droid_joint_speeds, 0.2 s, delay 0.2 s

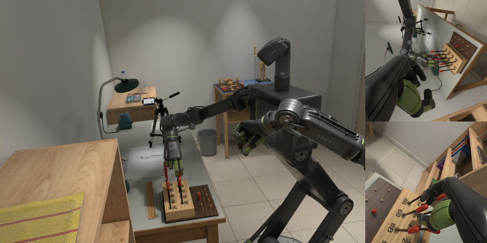R joints 64 33 -59 93 85 -74 -27, 495 -67 191, -1 -1 -100, 22 98 -1, 25, tips 15 28 124, 24 67 125, 6 68 125, -10 42 60, -22 40 54. L joints 39 85 -6 122 127 -70 -81, 373 262 401, 65 -18 -74, 28 96 2, 10, tips 18 -29 106, 18 -64 108, 7 -44 74, -10 -40 66, -21 -39 60. Torso joints 414. Base. Camera 788 1033 837, -27 -90 -34, -94 32 -8

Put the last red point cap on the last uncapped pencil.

[0.02, 0.00, 0.01, 0.01, 0.01, -0.02, 0.01, 0.74, 0.000, 0.000, 0.000, 0.002, -0.005, 0.000, 0.000, 0.000, 0.000, 0.000, -0.002, 0.009, -0.003, -0.006, 0.007, 0.00, 0.00, 0.00, 0.00, 0.00, 0.00, 0.00, 0.90, 0.000, 0.000, 0.000, 0.000, 0.000, 0.000, 0.000, 0.000, 0.000, 0.000, 0.000, 0.000, 0.000, 0.000, 0.000, 0.000, 0.000, 0.000, 0.00]
